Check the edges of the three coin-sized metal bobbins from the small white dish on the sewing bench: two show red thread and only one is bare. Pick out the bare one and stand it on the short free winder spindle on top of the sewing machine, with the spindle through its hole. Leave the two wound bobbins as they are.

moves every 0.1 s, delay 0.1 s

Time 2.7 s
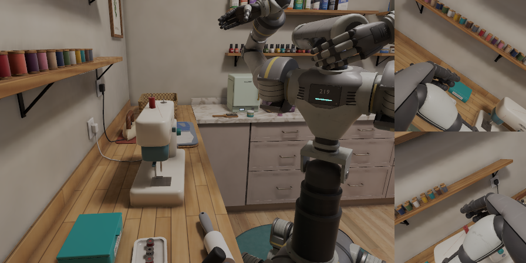C517 R528476504446548431421500561080t513490603i518589604m503590605r489590602l476588586e560505581 L568499409438541567569488572081t513510603i518411604m503411605r489410602l476412586e644540356

hold
Rm500499500
Ri498500500m500484499r500491501l500498501
Ri496500500m500463488r500464495l502480506
Ri496500500m501453468r502446473l505455497
Ri497500500m502465463r502457456l506449473
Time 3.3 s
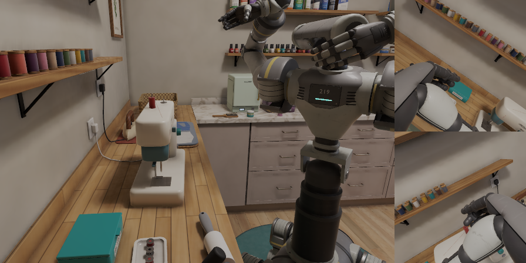C517 R528476504446548431421500561073t513490603i515589604m503562599r489565601l477575591e560505581 L568499409438541567569488571081t513510603i518411604m503411605r489410602l476412586e644540356

Rl503468461
Rm501496489l502490471
Rm500499494l501499488
Rr500500496l501500495
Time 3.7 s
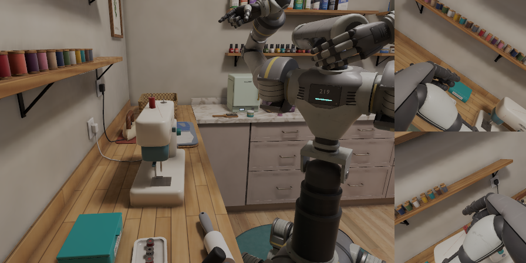C517 R528476504446548431421500561060t513489603i513589604m505537566r491533559l482533554e560505581 L568499409438541567569488571081t513510603i518411604m503411605r489410602l476412586e644540356

R495503501500499499500t500503501i500497501m500500497
R488507503501498498500t500507501i500493501
R478513506502495496500t500510501i500490501e477518502
R469520508503492493500t500511500i500490500e476527503
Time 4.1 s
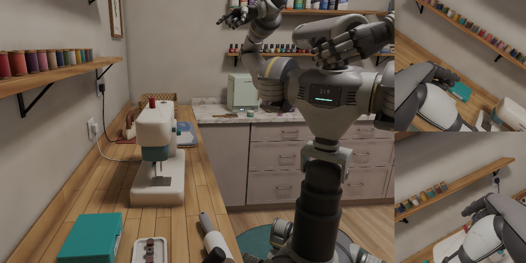C517 R524478505449550430420502559053t513494604i513583605m505537563r491533556l482533551e557507581 L568499408438541567569488571081t513510603i518411604m503411605r489410602l476412586e644540356

R464528506504489491500t500511500i500490500e482532504
R464534502504487490500t500511500i500490500e483535502
R467538493505486491500t500511500i500490500e477532498
R470540483505485492500t500511500i500495500e477526496
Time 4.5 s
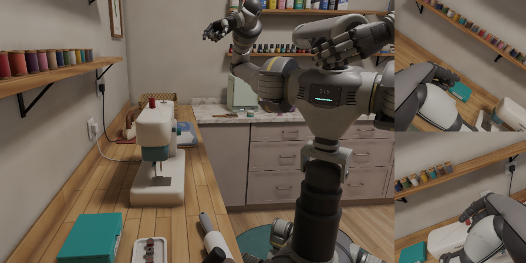C517 R510492506470560426411511544033t513508605i513570605m505537563r491533556l482533551e547521582 L568499409438541567569488571081t513510603i518411604m503411605r489410602l476412586e644540356

R475539475505485492500t500503500i500495500e480517495
R481537470506485493500t500501500i500495500
R484535464506485495500t500502500
R485533460506486496500t500506499i500494499m500500499r500501499l500500499
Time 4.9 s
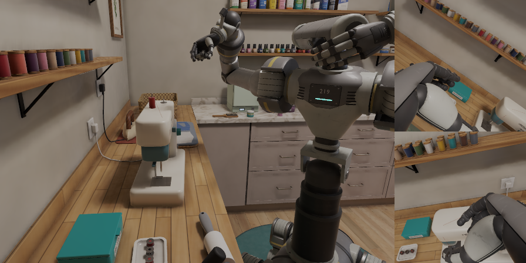C517 R500509494495568427404518523023t513514605i513563605m505537563r491533556l482533551e537529579 L568499409438541567569488572081t513510603i518411604m503411605r489410602l476412586e644540356

R486531459507487497500t501521495i502481495m500500498r500500498l500500498
R487529458507487498500t500501500i499500500m500500501r500500499l500500499
R488528456507487499500m500500501l500500501
R488527456508487500500r500500501l500500501
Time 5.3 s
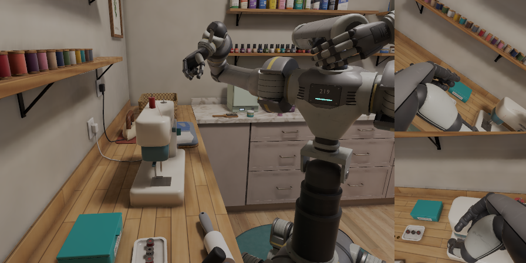C517 R495523476513575436402521504009t513524603i513555604m505536562r491533555l482533549e524526573 L568499409438541567569488572081t513510603i518411604m503411605r489410602l476412586e644540356

R488527455509488502500i500504501
R489527455509489503500
R490527455510490504500
R490526454511491505500
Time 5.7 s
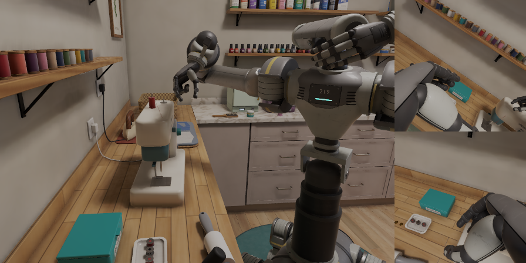C517 R490536456522584450402519489019t513517604i513562605m505537563r492533556l482533550e505525557 L568499409438541567569488572081t513510603i518411604m503411605r489410602l476412586e644540356

R489527454513492506500
R490528454514492506500e470512440
R490527455514493507500
R490526457515494508500
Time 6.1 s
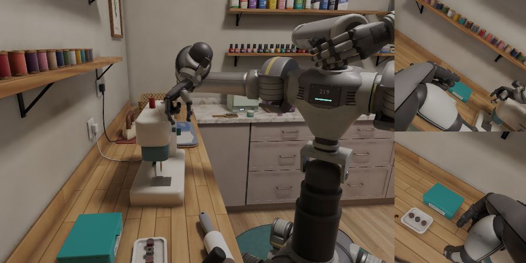C517 R485550434518595474403513478019t513517604i513562606m505537563r492533556l482533550e486532525 L568499409438541567569488572081t513510603i518411604m503411605r489410602l476412586e644540356

R491528458516495508500
R491528459516496508500
R491527461516497508500
R492527464516497508500
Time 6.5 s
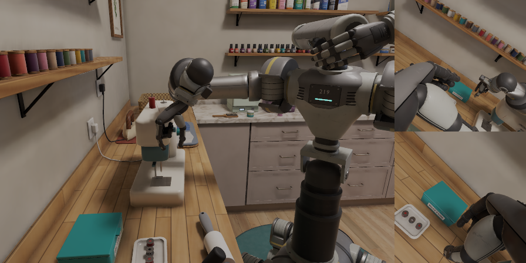C517 R481561419509600496404508475019t513517604i513562606m505537563r492533556l482533550e483536505 L568499408438541567569488572081t513510603i518411604m503411605r489410602l476412586e644540356

R492528466516498507500
R492529467516499507500e508496452
R492529469516499507500e511493453
R492529471516499507500e514496454
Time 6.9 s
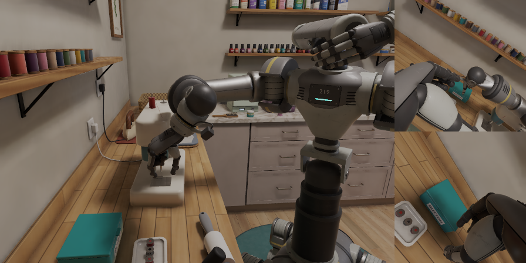C517 R477573404498598522404504473019t513517604i513562606m505537563r492533556l482533550e486537482 L568499409438541567569488572081t513510603i518411604m503411605r489410602l476412586e644540356

R493531473517500507500e518501452
R492532474517501507500
R492535476517501506500
R492538479516501506500
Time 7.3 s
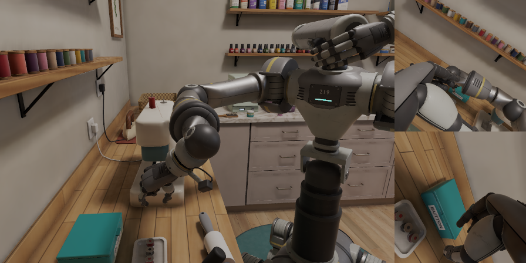C517 R473587393489588547403501475019t513517604i513562606m505537563r492533556l482533550e494537460 L568499408438541567569488572081t513510603i518411604m503411605r489410602l476412586e644540356

R493541484514501505500
R494543488511501503500
R495537493507500502500
R497526498
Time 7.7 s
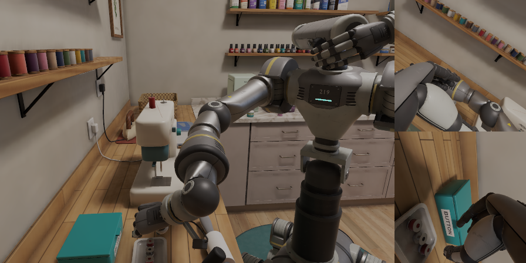C517 R470604387485575564403500477019t513517604i513562606m505537563r492533556l482533550e510546442 L568499408438541567569488572081t513510603i518411604m503411605r489410602l476412586e644540356

R498515501500500500500
hold
R500502500
hold
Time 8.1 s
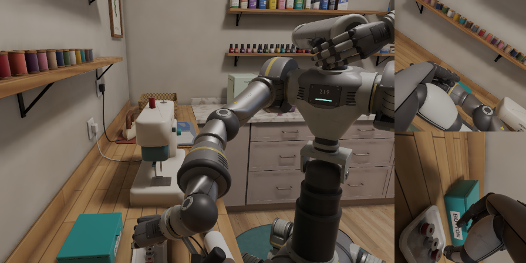C517 R470610387484574565403500476019t513517604i513562606m505537563r492533556l482533550e516551438 L568499409438541567569488571081t513510603i518411604m503411605r489410602l476412586e644540356

hold
R499503505
R499508511
R498515516
R498522518
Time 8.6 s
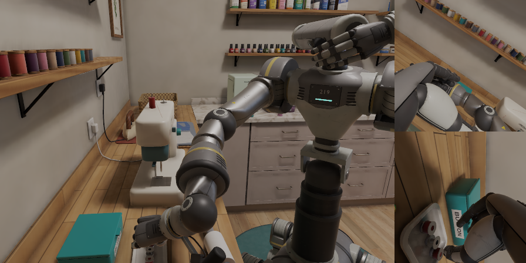C517 R469611389484575565403500476019t513517604i513562606m505537563r492533556l482533550e513552441 L568499408438541567569488571081t513510603i518411604m503411605r489410602l476412586e644540356

R499522514
R499517506
R500511502
hold
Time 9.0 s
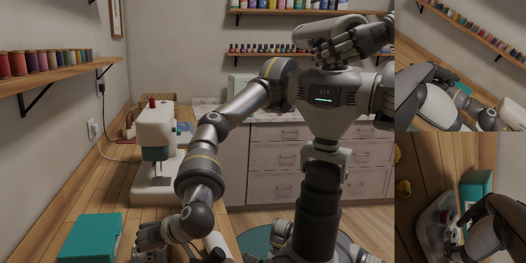C517 R469620395485575565403500477019t513517604i513562606m505537563r492533556l482533550e510556445 L568499409438541567569488571081t513510603i518411604m503411605r489410602l476412586e644540356

hold
Ri500499500
Rt500504500i500496500
Rt500505500i500494500
Rt500505500i500494500
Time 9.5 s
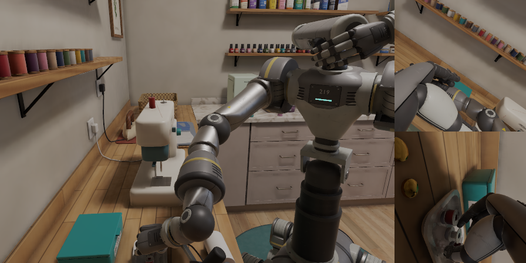C517 R469621395485575565403500476017t513519604i513560606m505537563r492533556l482533550e510556445 L568499409438541567569488571081t513510603i518411604m503411605r489410602l476412586e644540356

Rt500504500i500494500
Rt500504500i500494500
Rt500504500i500494500
Rt500504500i501494500
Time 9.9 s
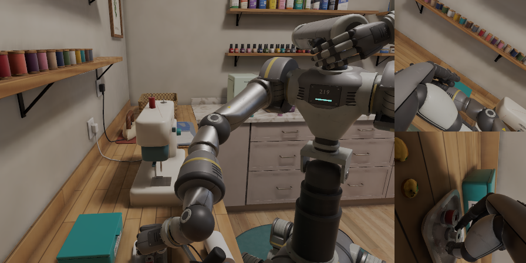C517 R469621395485575565403500476009t513523604i513553606m505537563r492533556l482533550e510556445 L568499409438541567569488571081t513510603i518411604m503411605r489410602l476412586e644540356

Rt500503499i501495498
Rt500507498i501492497m500500497r500500498l500500498
Rl501500498
R500499500t501510498i501492498r500500497
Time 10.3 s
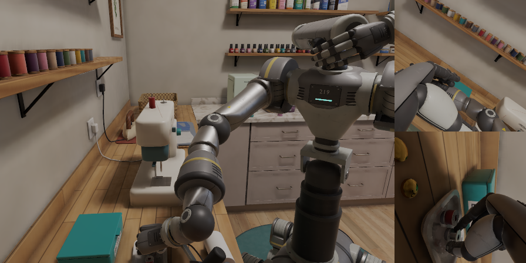C517 R469621395485575565403500476007t513524605i513551605m505537562r492533555l482533550e510556445 L568499409438541567569488571081t513510603i518411604m503411605r489410602l476412586e644540356

R500496500m500500497l501501498
R500492500r500500498
R500489500
R500487499t501508498i501491497m500500497r500500498l500500498
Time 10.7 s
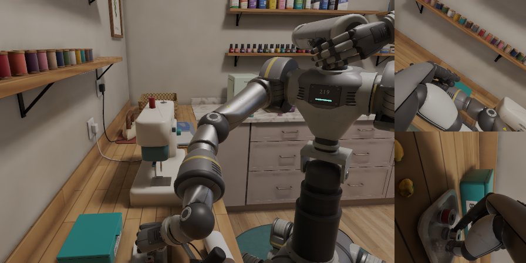C517 R469619395484575565403500476006t513525605i513551606m505537558r492533552l482534547e509554445 L568499409438541567569488571081t513510603i518411604m503411605r489410602l476412586e644540356

R500486500
R500489500
Rm500501498r500501498l500501498
hold
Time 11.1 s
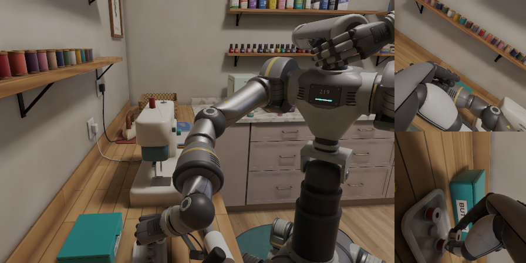C517 R469614395484575565403500476007t513524605i513551606m505537555r492533550l482534545e507552446 L568499409438541567569488571081t513510603i518411604m503411605r489410602l476412586e644540356

hold
R501492501
R502482503500499500500
R501470507499497500500r500501499
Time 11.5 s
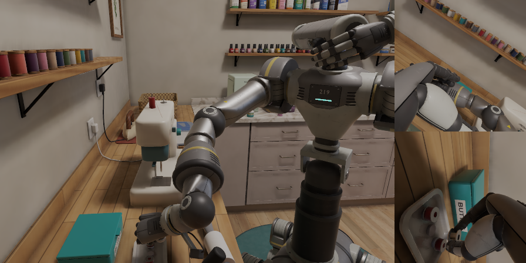C517 R469612395485575565403500476007t513524605i513551606m505538554r492534549l482535544e506551447 L568499408438541567569488571081t513510603i518411604m503411605r489410602l476412586e644540356

R501462511498496499500
R501456516497494498500e475467529
R500453520497492497500e475466534
R498453524498492497500
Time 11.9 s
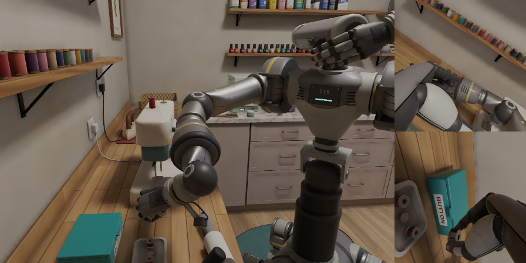C517 R469597400481577561405501470007t513524605i513551606m505538554r492535548l482535544e497540457 L568499408438541567569488571081t513510603i518411604m503411605r489410602l476412586e644540356

R496456526498493497500
R495457528497493498500
R494459532497493498500
R493461535498494498500
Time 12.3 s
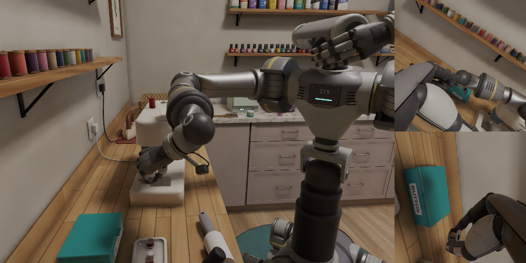C517 R468577411477580555409502458007t513524605i513551606m505538554r492535548l482535544e488527475 L568499408438541567569488571081t513510603i518411604m503411605r489410602l476412586e644540356

R492464536499495498500
R491466537499496498500
R490467538499496498500
R490469540499497499500
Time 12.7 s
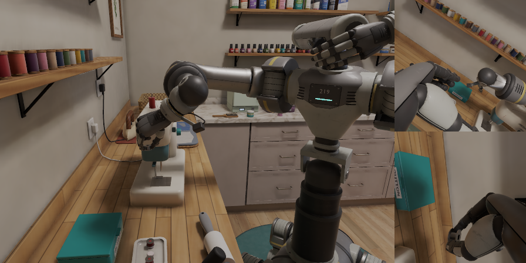C517 R464560427474582551413503450007t513524605i513551606m505538554r492535548l482535544e484520495 L568499408438541567569488571081t513510603i518411604m503411605r489410602l476412586e644540356

R489471542499498499500
R489473543
R489475544
R489477544
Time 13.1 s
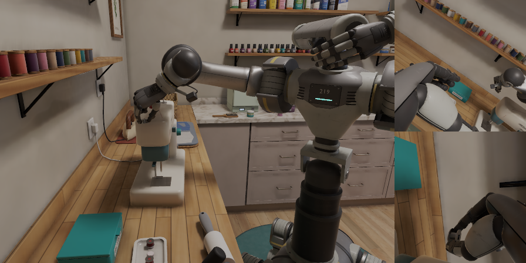C517 R459546448474584548415504447007t513524605i513551606m505538554r492535548l482535544e486518520 L568499409438541567569488571081t513510603i518411604m503411605r489410602l476412586e644540356

R490479545501501501500
R490481546501502501500
R490482547501503501500
R490484548502504501500
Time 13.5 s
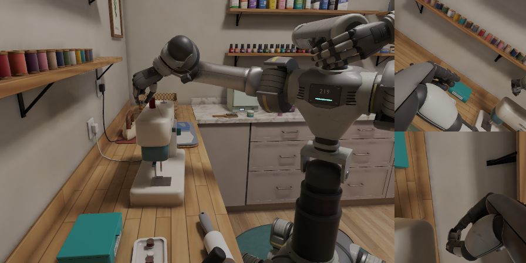C517 R454537465474583549414503448007t513524605i513551606m505538554r492535548l482535544e490520532 L568499409438541567569488571081t513510603i518411604m503411605r489410602l476412586e644540356

R490486548502505501500
R492489549502506502500
R493491550502506502500
R495493550503507502500
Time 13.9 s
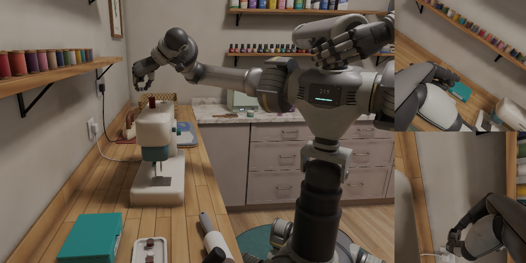C517 R450531487476581553411503455007t513524605i513551606m505538554r492535548l482535544e496525546 L568499408438541567569488571081t513510603i518411604m503411605r489410602l476412586e644540356

R497496550503507502500
R500501550503508502500
R504506550503508503500
R510513547503507502500
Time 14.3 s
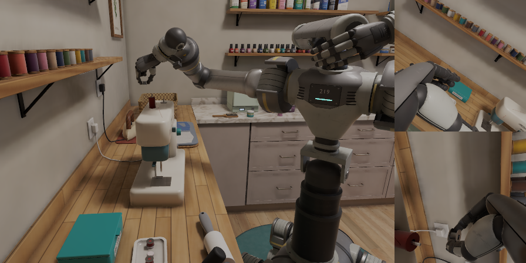C517 R449530513480578559406501466007t513524605i513551606m505538554r492535548l482535544e507533560 L568499409438541567569488571081t513510603i518411604m503411605r489410602l476412586e644540356

R516518542503507502500e536507531
R521522532502505502500e540499531
R524522522501502501500t502509498i501493498e538494525
R520518513501501500500e529492517
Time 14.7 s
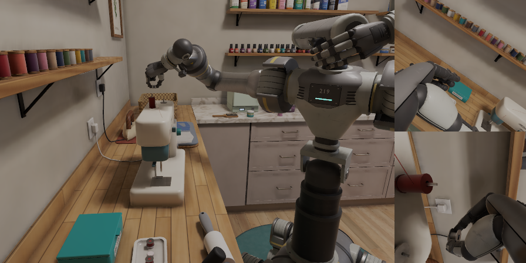C517 R456537529483575563403499474007t513524605i513551606m505538554r492535548l482535544e520535570 L568499409438541567569488571081t513510603i518411604m503411605r489410602l476412586e644540356

R513513506e519492511
R507507501e509495505
hold
hold
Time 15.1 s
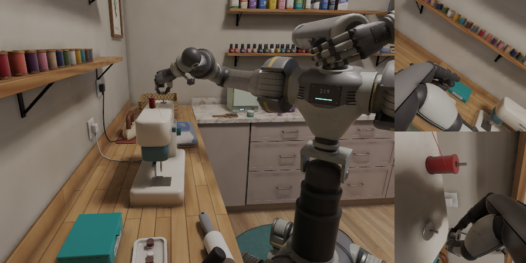C517 R462543532483575564403499475007t514525605i513551606m505538554r492535548l482535544e529532576 L568499409438541567569488571081t513510603i518411604m503411605r489410602l476412586e644540356

R499500500
hold
R500503500500500499500
R500507498500500498500e501495501
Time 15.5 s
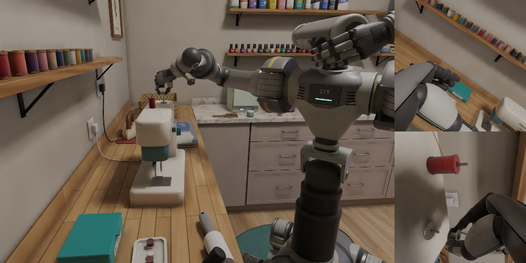C517 R462543532483575564403500475007t514525605i513551606m505538554r492535548l482535544e529532576 L568499409438541567569488571081t513510603i518411604m503411605r489410602l476412586e644540356

R501508498500500498500e502492501
R501507499500500498500e502493501
hold
hold
